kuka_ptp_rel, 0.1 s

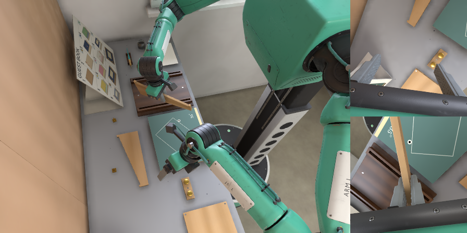R joints 42 32 -68 107 63 -99 -72, 432 -116 170, -24 2 -97, 65 74 -15, 9. L joints 47 56 -70 128 43 -82 0, 482 238 254, 35 -1 -94, -87 -37 -32, 98. Torso joints 855. Base. Camera 577 490 1019, -17 -50 -85, -97 26 4

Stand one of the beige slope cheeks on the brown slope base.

R: PTP_REL {A1 0.18, A2 0.67, A3 -1.17, A4 0.98, A5 -1.36, A6 0.76, A7 -3.35}
R: GRIP(0.3)
